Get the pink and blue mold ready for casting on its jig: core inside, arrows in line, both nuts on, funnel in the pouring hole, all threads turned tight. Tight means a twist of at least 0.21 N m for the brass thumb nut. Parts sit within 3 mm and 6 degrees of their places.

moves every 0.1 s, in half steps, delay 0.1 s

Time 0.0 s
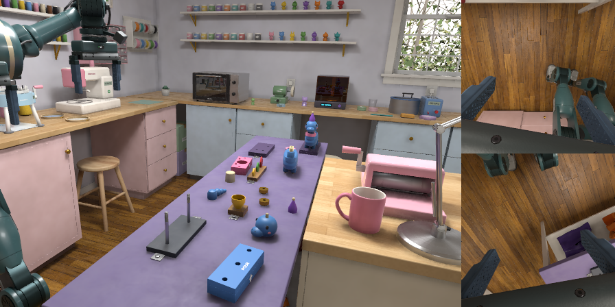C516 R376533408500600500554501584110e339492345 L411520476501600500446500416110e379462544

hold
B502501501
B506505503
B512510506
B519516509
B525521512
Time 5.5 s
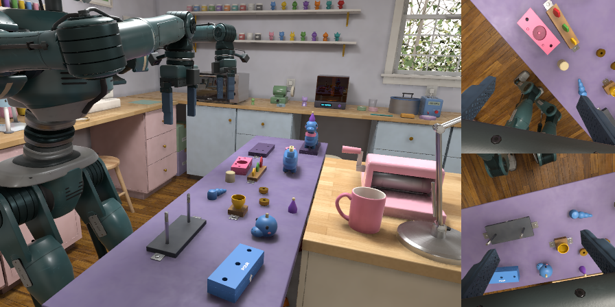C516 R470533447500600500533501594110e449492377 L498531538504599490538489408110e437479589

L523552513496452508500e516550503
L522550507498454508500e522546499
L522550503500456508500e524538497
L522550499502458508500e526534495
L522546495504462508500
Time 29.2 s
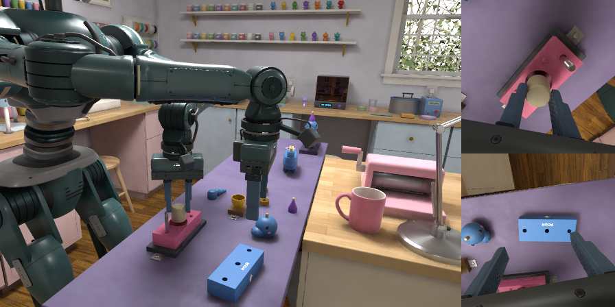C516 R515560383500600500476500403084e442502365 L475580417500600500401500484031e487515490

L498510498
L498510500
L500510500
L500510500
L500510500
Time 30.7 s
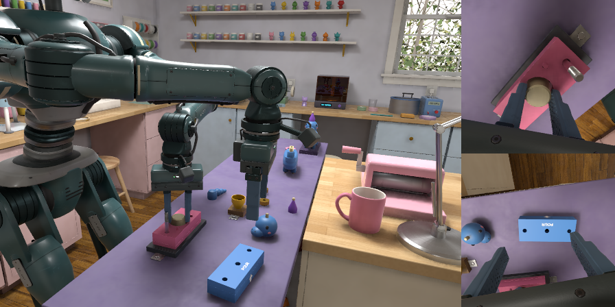C516 R515560383500600500476500403084e442502365 L475586417500600500401500484031e486518489

hold
hold
R498504500500510500500 L500488500
R496510498500528500500 L500464500
R494516498500550500500 L508438506500492500508
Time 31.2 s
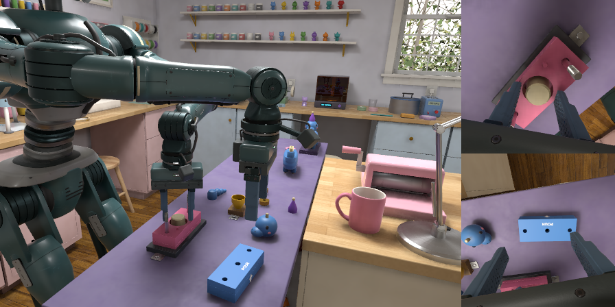C516 R515561383500600500470500405084e442502365 L475585417500600500401500484046e486518489

R494524498500570500500 L519418517500482500500
R492528498500582500500 L537424533500464500500
R490530496500586500500 L560450550500442500500e520472551
R490528496500586500500 L574478561502428500500e519480567
R490528496500586500500 L579496567500422500500
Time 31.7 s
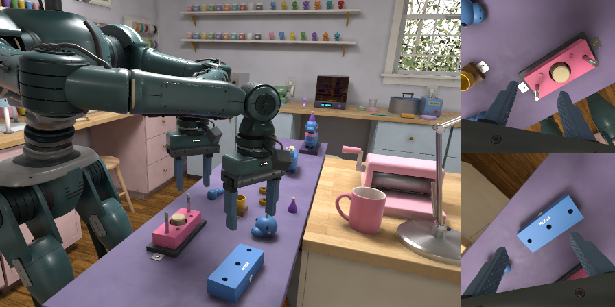C516 R512568382500600500412500453084e440506363 L487567427500600500416500445054e491509501

R490530498500588500500 L581504567500420500500
R492530498500588500500 L581506567500420500500
R492532496500586500500 L583504567502420500500
R490534496500582500500 L583504569502422500500
R492538498500562500500 L581504567500422500500e500496546
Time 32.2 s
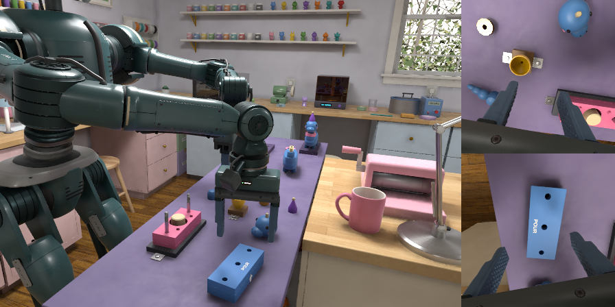C516 R510577382500600500405500531084e438511362 L509568446500600500476500403054e492510518

R496544500502534500500 L581504567500420500500e498494544
R498536500500514500500 L577506563500424500500
R500520500500504500500 L568512557500432500500
L550522542500450498500
L529534523500474498500
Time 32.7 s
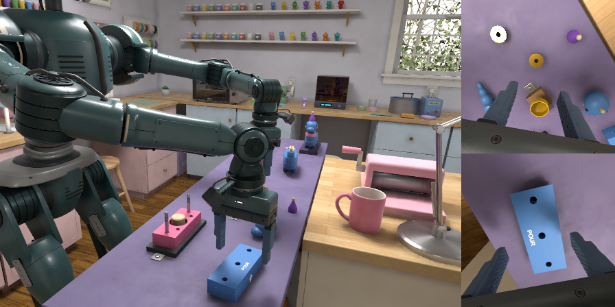C516 R509584382500600500411500546084e438514363 L527570461499600500537500407054e492510526

L510534508500490500500
hold
hold
L500500498
hold
hold
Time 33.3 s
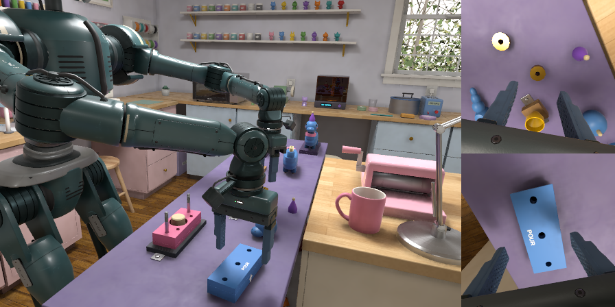C516 R509584382500600500411500546084e438514363 L530575463500600500544500410054e491513527

R492512500500500500490
R486526499
R490540498
R496546500
R500538502
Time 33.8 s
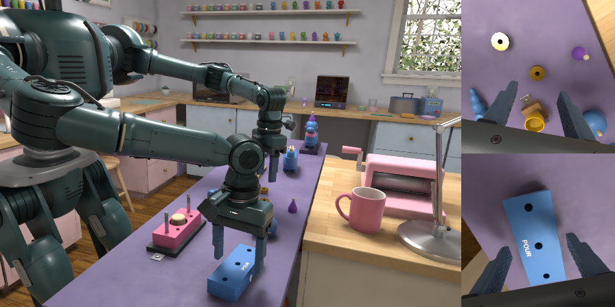C516 R507590381500600500411500546074e437517362 L529576463500600500544500410054e491513526

R500526500
R500514500
hold
hold
R500498500500502500460
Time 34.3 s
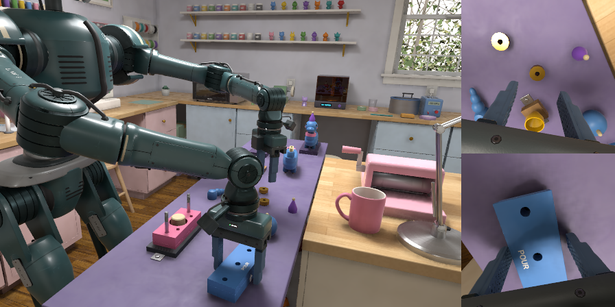C516 R507596382500600500411500546074e437520364 L530576463500600500544500410054e491513526

R500498500500502500460
R500500500500500500460
R500500500500500500460
R500500500500500500490
R500500500500500500490
R500500500500500500490
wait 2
R500474500500498500500
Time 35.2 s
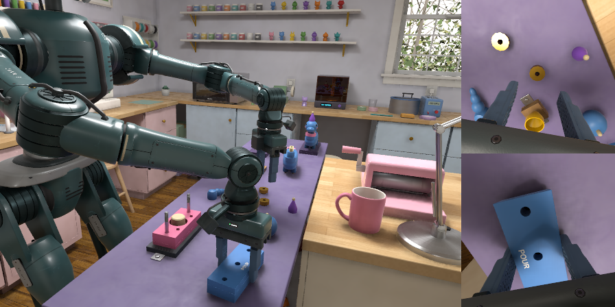C516 R507595382500600500412500547056e437520364 L530576463500600500544500410054e491513526

R500446502500494500500
R494418506500482500500
R486406513500464500500
R479420523500440500500
R473448531500422500500
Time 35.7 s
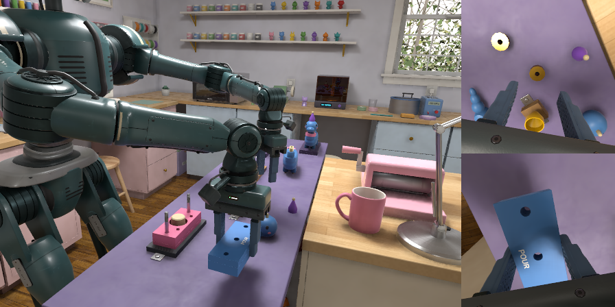C516 R505578384501600500404501528056e435510358 L530576463500600500544500410054e491513526

R471470531500416500500
R469482531500414502500
R469486533500414502500
R469486533500414500500
R469486531500414500500
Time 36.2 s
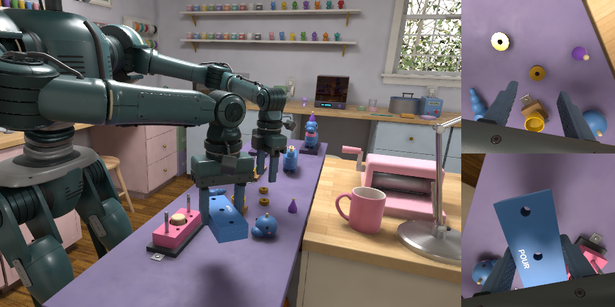C516 R498571392500600500410500457056e433508355 L530576463500600500544500410054e491513526

R469486531500414500500e498482494
R471486533500414500500e496486494
R471486533500414500500e498488496
R469486533500414500500
R469486531500414500500
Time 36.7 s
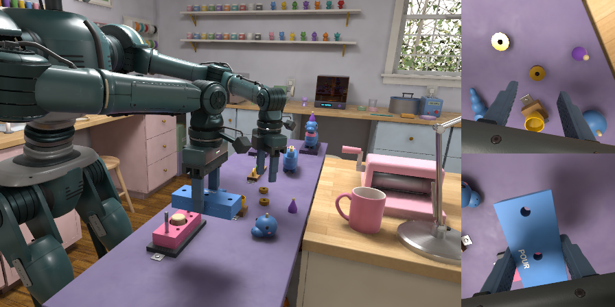C516 R489568400500600500469500405056e432504353 L530576463500600500544500410054e491513526

R469484531500412500500
R469486531500414500500
R469486533500414500500
R469486533500414500500
R469486533500414500500
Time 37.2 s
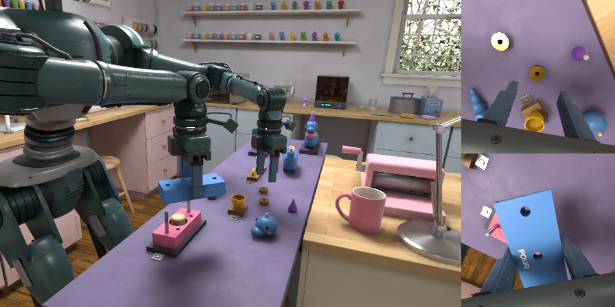C516 R481564409500600500548500413056e432502353 L530576463500600500544500410054e491513526

R471490531500416500500
R477510525500432500500
R483530519500452500500
R490542510500474502500
R496538502500490500500
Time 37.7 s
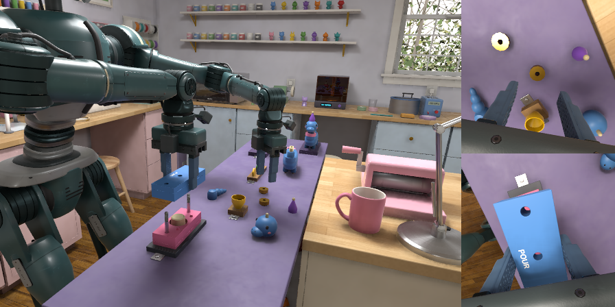C516 R474566416500600500593500462056e433503354 L530576463500600500544500410054e491513526

R498524500500498500500
hold
hold
hold
R500506498
R498516496
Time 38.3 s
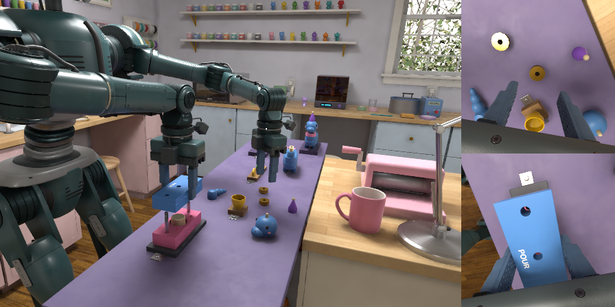C516 R473571417500600500594500466056e433506354 L530576463500600500544500410054e491513527

R496522496
R498522498
R500520500
R500518502
R500510500
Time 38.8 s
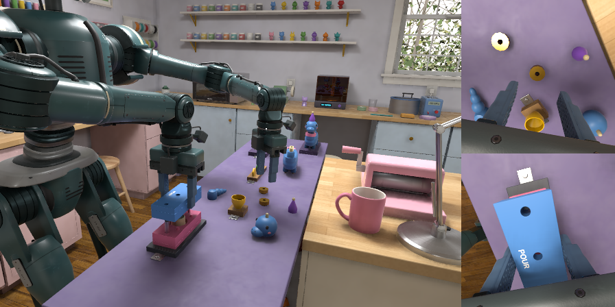C516 R473577416500600500594500466056e432508354 L530576463500600500544500410054e491513526

hold
hold
hold
R500500502
R500504502
R500506500
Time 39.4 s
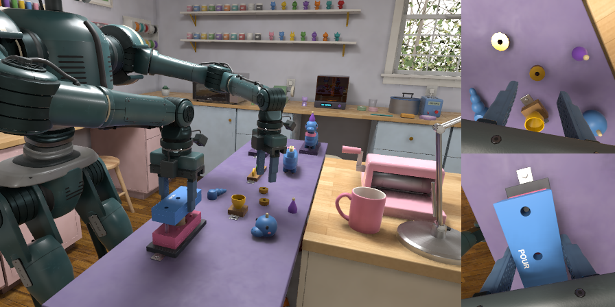C516 R473578416500600500594500466056e432509355 L530576463500600500544500410054e491513526

R500506500
R500506500
R500508500
R500510500
R500510500
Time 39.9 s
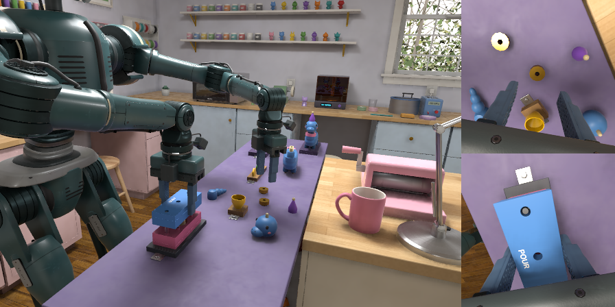C516 R473581416500600500594500466056e433510355 L530576463500600500544500410054e491513526

R500510500
R500510500
R500510500
R500508500
R500508500
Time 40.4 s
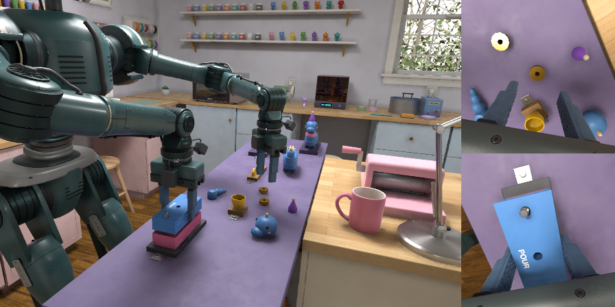C516 R473584416500600500594500466056e432512355 L530576463500600500544500410054e491513526

R500510500
R500508500
hold
R500498500
hold
hold
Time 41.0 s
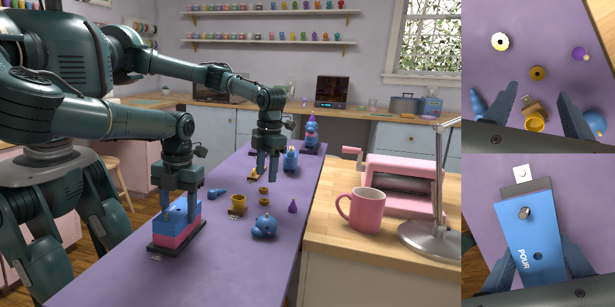C516 R473585416500600500594500466056e433513356 L530576463500600500544500410054e491513526

hold
hold
hold
R500500500500500500514
hold
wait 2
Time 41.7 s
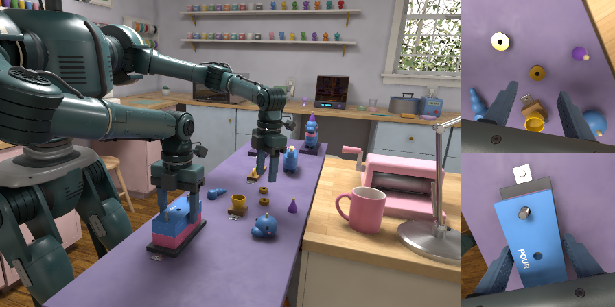C516 R473585416500600500594500466069e432513356 L530576463500600500544500410054e491513526

R500494500 L500504500
R500474500 L500518500
R498450494500502500500 L500534500
R491430472500508502500 L500544500
R482426449500516502500 L500548500
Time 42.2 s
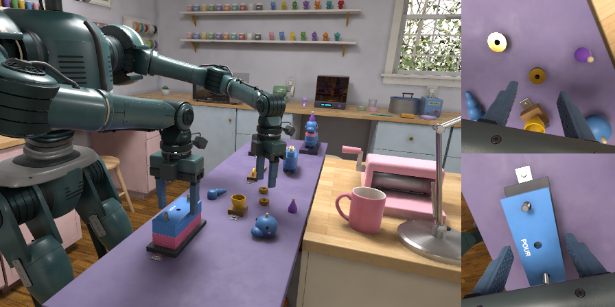C516 R472578415500600500594500465070e432510354 L530581463499600500544500410054e491515526

R473444425500524500500 L498544500
R468466407498530500500 L500534498
R466480401498532500500 L500518500
R466482401500532500500
R466482399500532500500
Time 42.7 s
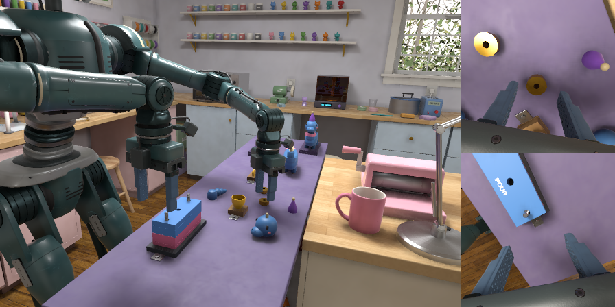C516 R465566393500600500582500443070e415503341 L530589463500600500544500410054e490519524

R466482399500532500500
R466484399500532502500e413482471
R466484399498532502500e419480479
R466482399498532500500
R464482401498532500500
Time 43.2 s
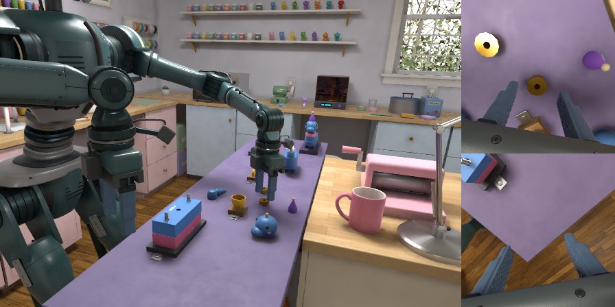C516 R455561365500600500561500421070e391499332 L529589463500600500544500410054e490519524

R466482405500532500500
R471488415500528500500
R480502439498518500500
R489514466498510500500
R495512486
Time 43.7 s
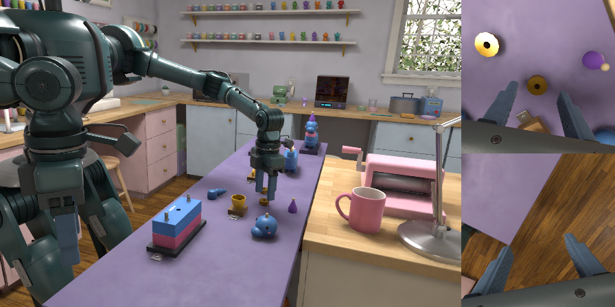C516 R448559344500600500541500409070e375498330 L529589463500600500544500410054e490519524

R498506496500502500500
hold
hold
L500516500500500500491
L500530502
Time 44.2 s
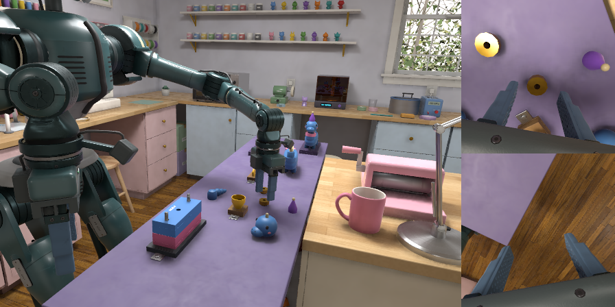C516 R448560343500600500539500408070e374498331 L530589463500600500544500410054e490519524

L500532504
L500526502
L500516500
hold
hold
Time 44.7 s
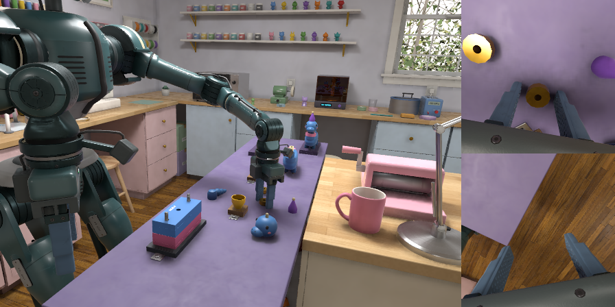C516 R448560343500600500539500408070e374498331 L530596464500600500544500410045e489523523

L500498500500500500476
hold
L500500500
hold
hold
hold
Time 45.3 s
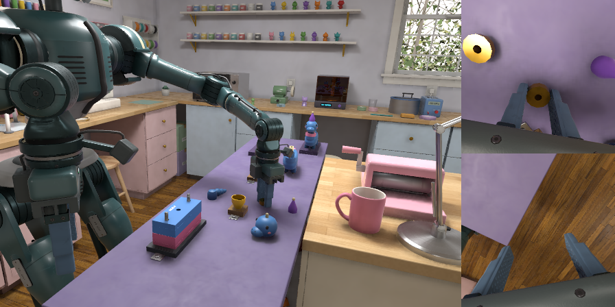C516 R448560343500600500539500408070e374498331 L530596464500600500544500410029e489523523

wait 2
L498476498e504482506
L494448494500498500500
L479426479500494500500
R500500500 L460424462500490500500
L444442444500488500500
